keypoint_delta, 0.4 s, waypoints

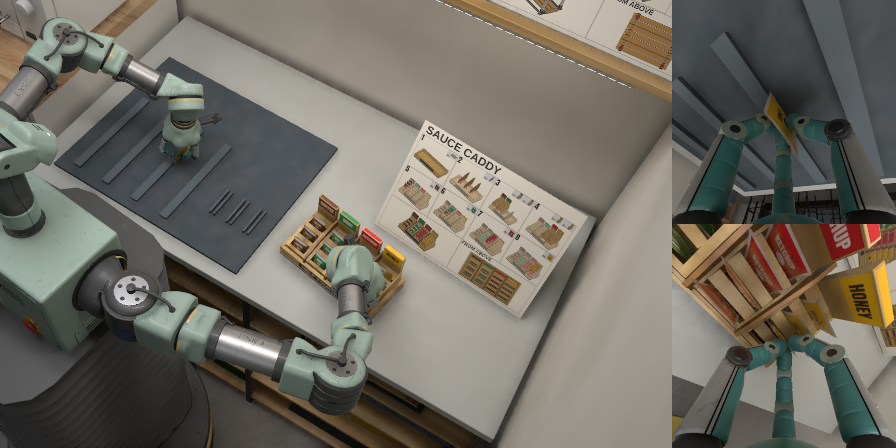R 209 1496 797, 29 91 28, 93 -21 -29, 1, tips 0 -6 146, 11 7 148, -6 4 145. L -263 1536 1185, -15 98 10, 84 18 -52, 0, tips 0 11 144, 5 -4 142, -5 -4 142. Base. Camera 1575, 7 84 54, 100 -9 0

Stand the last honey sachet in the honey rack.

R498500497493498513520490504t500489500i504502498m491505501 L500500500507502496494499505t500482489i483511487m517511487 B500500500
